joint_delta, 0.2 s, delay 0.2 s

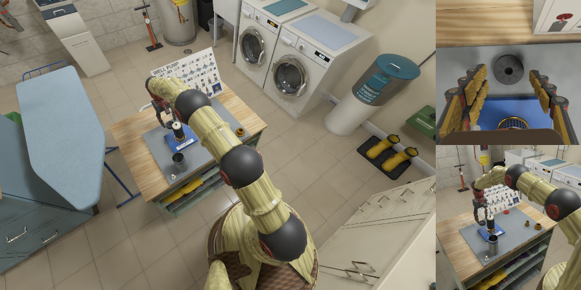R joints -26 59 14 48 0 58 2, 752 354 867, 1 0 -100, 42 -91 0, 65. Torso joints 258. Camera 47 184 1732, 48 -10 -87, -19 -98 1

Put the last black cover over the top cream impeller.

R501525501486500487500500
